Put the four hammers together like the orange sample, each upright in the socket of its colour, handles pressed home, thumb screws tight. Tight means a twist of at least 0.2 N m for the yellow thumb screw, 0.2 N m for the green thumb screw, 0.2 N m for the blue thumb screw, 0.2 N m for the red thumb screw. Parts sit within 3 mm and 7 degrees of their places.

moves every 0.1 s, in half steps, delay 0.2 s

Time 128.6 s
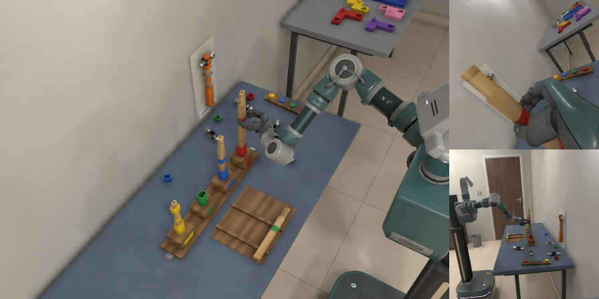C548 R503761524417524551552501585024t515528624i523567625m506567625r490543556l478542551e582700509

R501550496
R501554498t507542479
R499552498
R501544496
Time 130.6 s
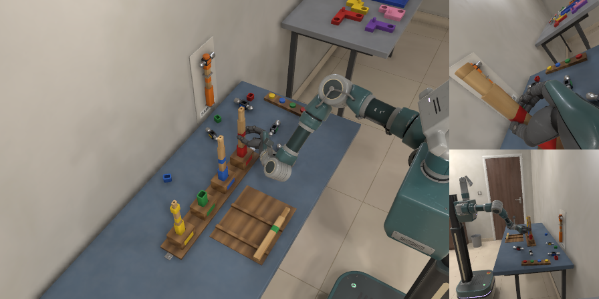C548 R504781523417522551553499585026t522527624i526567626m508567625r490543556l478542551e577714506

R554460464495496491500i499500500
R552432469490488480500t498496500i499503500m500504500r500499502l500499501
R544410479484480471500t496493500i499505500m500507500r500498504l500498505
R535396490483474467500t495494500m500505500r500499503l500499504
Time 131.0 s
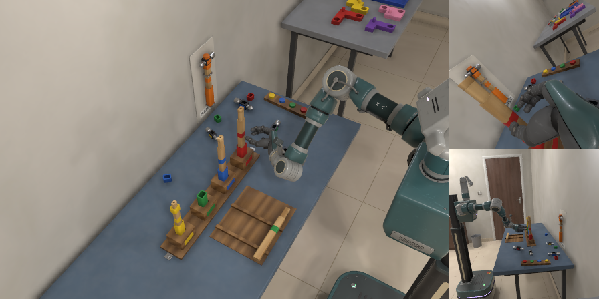C548 R514774517417531547549499587028t522526624i525569626m507569625r490543557l478541551e582704510

R525394499484472465500t496497500i499503500r500499506l501498504e613404539
R514402504489474468500t497499500l501499504e609436534
R507418509493478475500t498500500r500499505l501499504e593468530
R502442508495486483500r500500502e564484520
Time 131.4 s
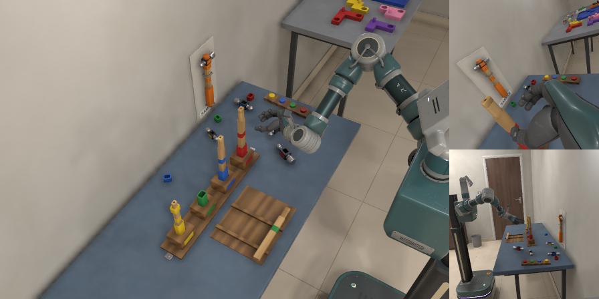C548 R519751517421557525530500595039t516520624i524574626m507574625r490541563l479539557e604684518

R501466504497492490500r500500502e536490509
R500484500499496496500r500500501
Rl500500501
R501498498
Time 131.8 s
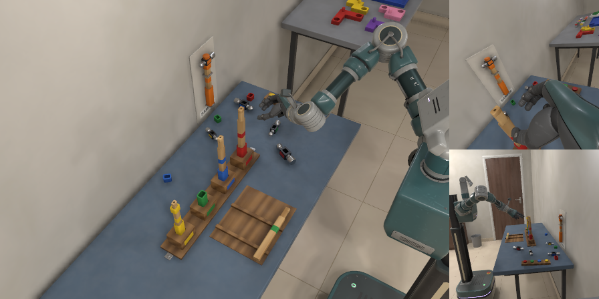C548 R520745518424562519525500597039t516520624i524574626m507574625r490540566l479539559e613681521

hold
B501501500
B503505500
B507513500
B513524500
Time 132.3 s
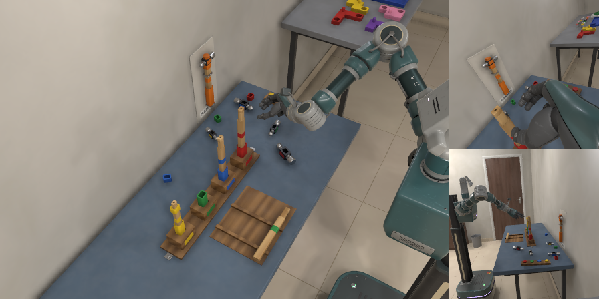C548 R519745518424562519525500597039t516520624i524574626m507574625r490540566l479539560e612681520

B518534500
B523542500
B526548501
B529554501
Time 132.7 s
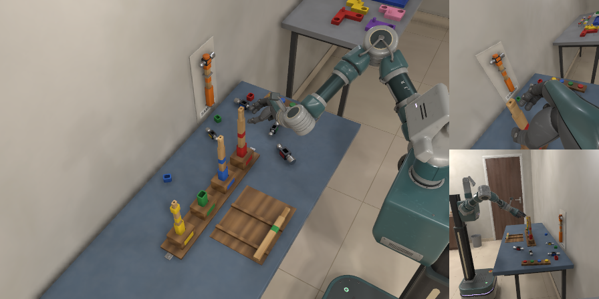C548 R506745510424562519525500597039t515520624i524574626m507574625r490540566l479539560e599681513

B531557500
B533560500
B533560500
B532559501
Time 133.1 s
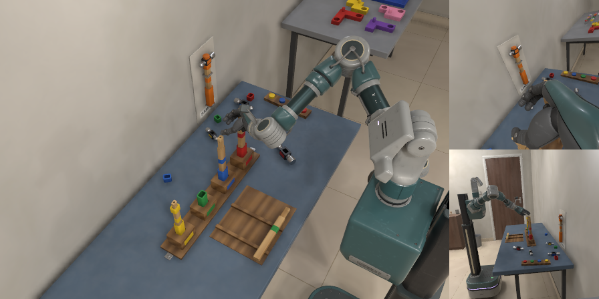C548 R482745498424562519525500597039t515520624i524574626m507574625r490540566l479539560e575681501

R501498498 B530556500
B528552500
B525547500
B521540501
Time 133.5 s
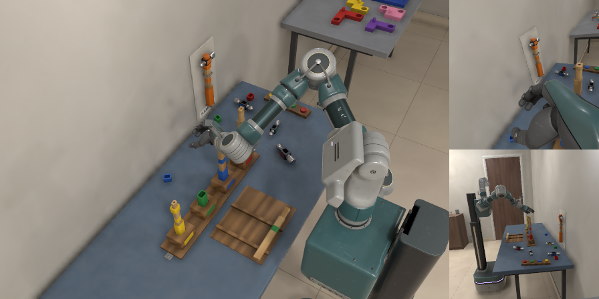C548 R457745485424562519525500597039t515520624i524574626m507574625r490540566l479539560e551681488

B517531500
B512521500
B506512500
hold
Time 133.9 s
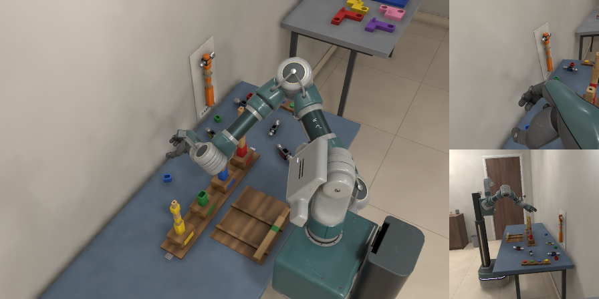C548 R442745477424562519525500597039t515520624i524574626m507574625r490540566l479539560e537681481

hold
hold
hold
hold
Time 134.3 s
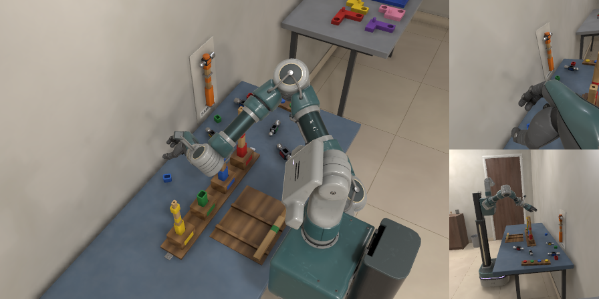C548 R443745477424562519525500597039t515520624i524574626m507574625r490540566l479539560e536681480

hold
hold
hold
hold
